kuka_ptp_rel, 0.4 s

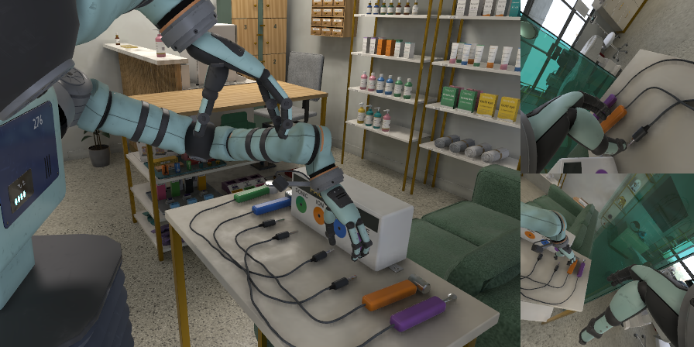R joints 114 64 -66 125 -129 114 -131, 393 -100 369, 0 0 -100, 100 0 0, 81, tips 13 -10 103, 18 89 104, 3 90 105. L joints 61 31 -43 79 82 -76 7, 586 56 92, 11 7 -99, -51 86 0, 46, tips 13 -10 104, 18 -69 105, 4 -69 105. Torso joints 284. Camera 377 -576 503, 8 92 -38, 100 -8 0

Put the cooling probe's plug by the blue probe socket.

L: PTP_REL {A1 -1.18, A2 -1.11, A3 -0.07, A4 -2.38, A5 0.51, A6 2.24, A7 -6.15}
L: GRIP(47.0)
